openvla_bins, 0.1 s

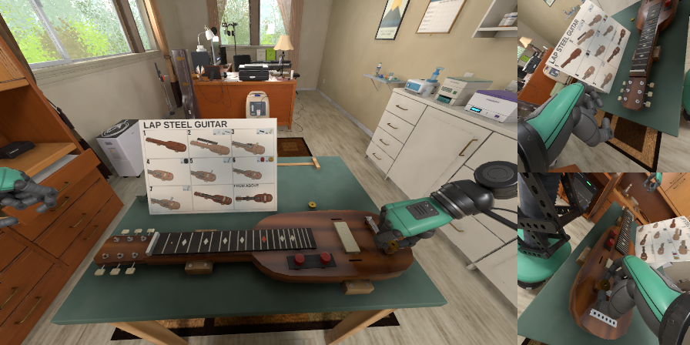R 308 175 408, -2 77 64, -100 1 -4, 10, tips 17 29 107, 18 63 108, 6 45 63, -10 43 56, -22 42 51. L -450 90 342, 0 78 62, -68 46 -57, 13, tips 17 -27 106, 17 -67 108, 6 -43 74, -10 -40 66, -21 -39 59. Base. Head 0 30. Camera 1286, 0 -78 -62

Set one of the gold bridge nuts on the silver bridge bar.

128 129 129 128 128 128 0 128 128 128 128 128 128 128 128 128 128 128 128 128 128 128 128 128 128 128 128 128 35 128 128 128 128 128 128 128 128 128 128 128 128 128 128 128 128 128 128 128 128
